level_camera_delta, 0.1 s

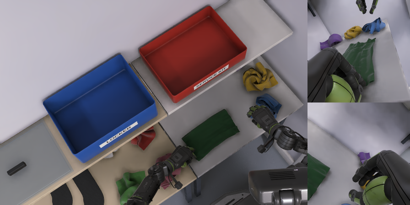R 256 1818 637, -23 90 36, -49 -43 76, 14, tips 15 32 125, 21 61 125, 4 62 125, -12 62 122, -28 64 109. L -3 1920 495, 48 86 19, -54 46 -71, 0, tips 21 -44 80, 17 -47 124, 6 -43 74, -10 -40 66, -22 -39 60. Base. Camera 1932, -9 92 37, 100 10 0

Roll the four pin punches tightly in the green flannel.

R500500500500500500501t500499500i500501500m500500500r500500500l500500500 L503501493t500500500i499498501m500500500r500500500l501500500 B500500500
